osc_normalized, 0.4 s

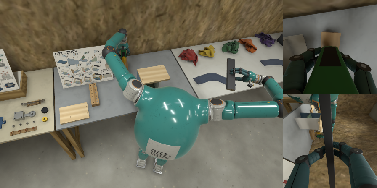R 354 -346 381, 1 100 -2, -8 2 100, 9, tips 0 -14 144, 12 12 146, -12 13 145. L 552 464 137, 1 -1 -100, 34 -94 1, 35, tips 0 27 145, 12 -26 146, -12 -25 146. Base. Camera -592 99 1235, 58 9 -81, 24 -97 7

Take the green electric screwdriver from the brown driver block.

[0.000, 0.000, 0.000, 0.000, 0.000, 0.000, 1.00, 0.000, 0.000, 0.000, 0.000, -0.008, -0.008, 0.000, 0.000, 0.000, 0.000, -0.002, 0.122, 0.000, 0.000, 0.000, 0.68, 0.000, 0.000, 0.000, 0.000, 0.000, 0.000, 0.000, 0.000, 0.000, 0.000, 0.000, 0.000]
